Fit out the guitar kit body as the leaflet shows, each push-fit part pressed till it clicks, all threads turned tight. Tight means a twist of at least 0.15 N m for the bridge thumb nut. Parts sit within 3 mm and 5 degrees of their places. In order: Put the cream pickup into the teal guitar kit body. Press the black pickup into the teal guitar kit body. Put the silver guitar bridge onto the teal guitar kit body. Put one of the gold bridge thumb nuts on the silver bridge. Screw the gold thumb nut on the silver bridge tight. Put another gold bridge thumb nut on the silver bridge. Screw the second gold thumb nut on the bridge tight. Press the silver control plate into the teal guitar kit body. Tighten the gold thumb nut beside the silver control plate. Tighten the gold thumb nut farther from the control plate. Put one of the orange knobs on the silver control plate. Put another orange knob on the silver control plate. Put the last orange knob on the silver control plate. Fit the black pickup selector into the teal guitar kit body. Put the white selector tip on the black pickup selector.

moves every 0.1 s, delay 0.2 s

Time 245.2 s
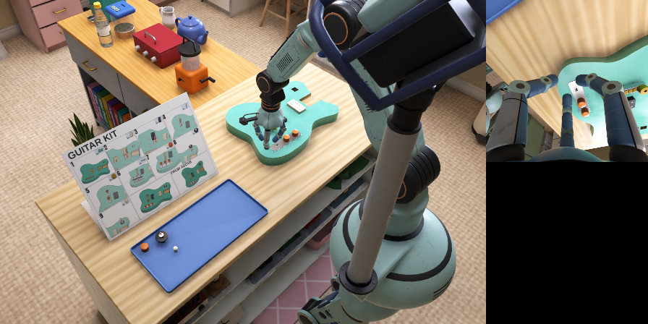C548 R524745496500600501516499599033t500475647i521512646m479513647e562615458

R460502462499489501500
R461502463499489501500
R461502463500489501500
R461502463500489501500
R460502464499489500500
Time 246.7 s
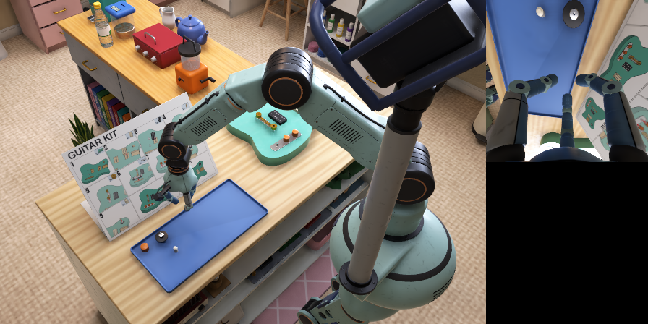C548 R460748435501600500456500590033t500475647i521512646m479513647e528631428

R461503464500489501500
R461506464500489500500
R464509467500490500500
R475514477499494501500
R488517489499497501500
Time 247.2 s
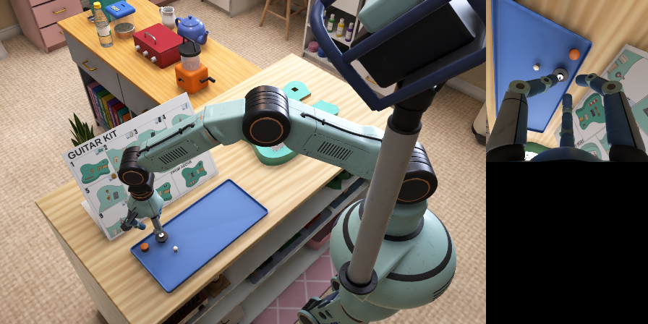C548 R439750415501600501438500579033t500475647i521512646m479513647e517647417

R496513498
R499507500
R501503500500500501500
R501501500
hold
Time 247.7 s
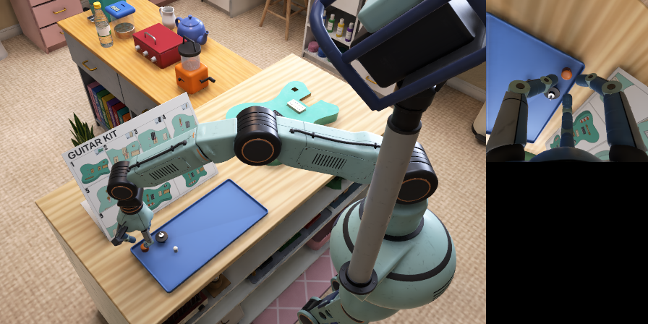C548 R434756410500600500435500576033t500475647i521512646m479513647e512659413

hold
hold
R500510500
R501520500500501500500
R501524500
R501521500
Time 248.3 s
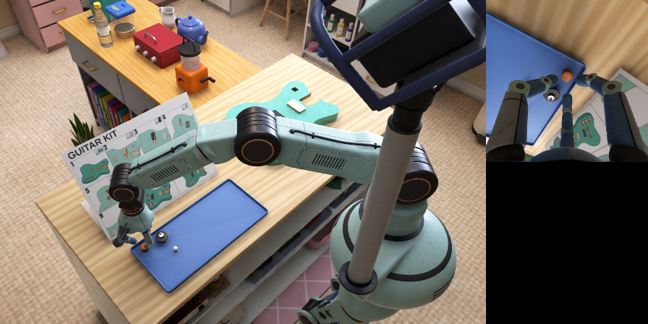C548 R434759410500600500435500576033t500475647i521512646m479513647e512659413

R500515500
R500508500
hold
hold
R500500500
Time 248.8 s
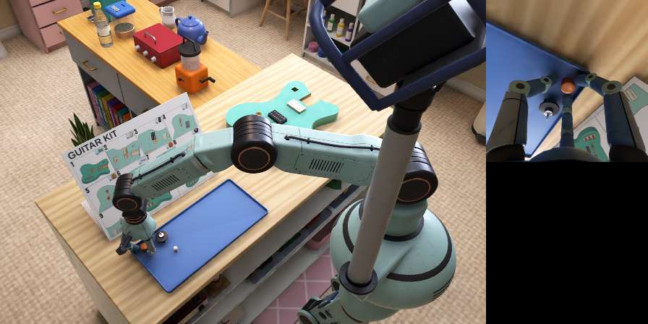C548 R434768410500600500435500576033t500475647i521512646m479513647e511665413

hold
Rt500505500i496498500m504497500
hold
Rt500505500i496498500m504497500
Rt500505500i496497500m504497500
Rt500505500i496497500m504497500
Rt500505500i496497500m504498500
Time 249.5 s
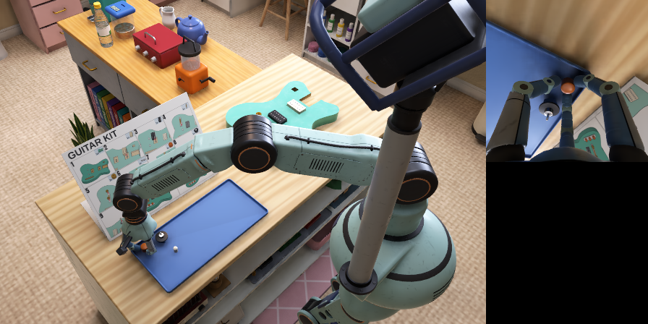C548 R434768410500600500435500576024t500480647i517510646m483510647e511665413

Rt500502499i498499499m503499499
Rt500505497i494496496m507496496
Rt500506496i491495495m509495495
Ri492495496
hold
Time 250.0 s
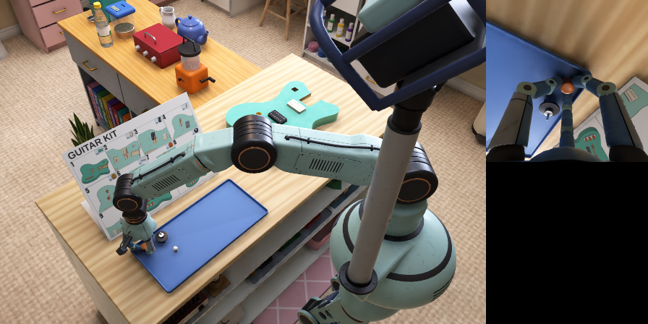C548 R434768410500600500435500576019t500483647i515509647m485509647e511665413

Rm507496496
hold
R500499500
R500496500
R500491500
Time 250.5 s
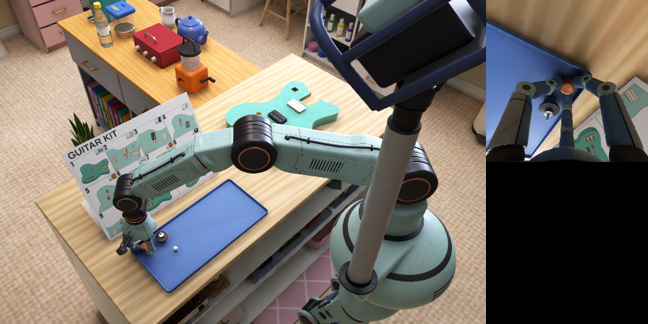C548 R434768410500600500435500576018t500483646i515509646m486508646e511665413

R500481500
R501471501
R508463508
R518462518
R529474528
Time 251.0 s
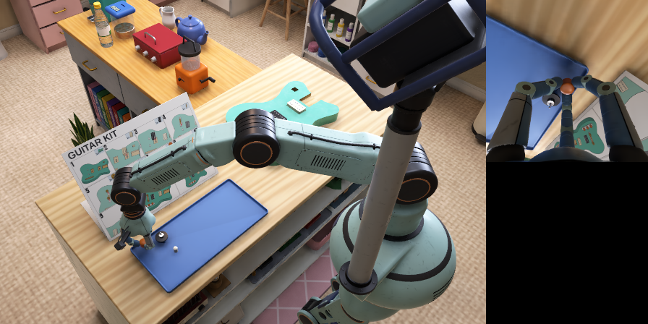C548 R434760410500600500435500576018t500483646i515509646m485508646e512659413

R537489535
R541496538
R541497539
R540498538
R540498538
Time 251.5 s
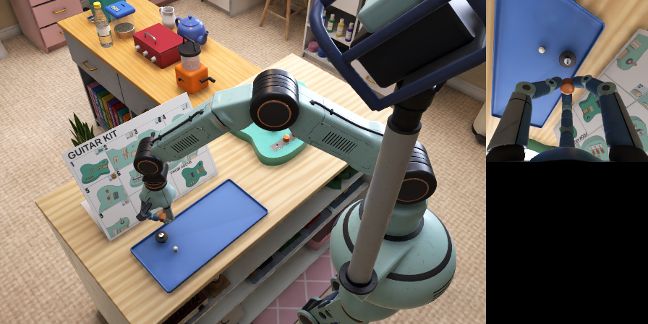C548 R450748426499600500435500576018t500483646i515509646m486508646e522638422

R541498538
R541498538
R540498538
R540497538501501499500
R541497539
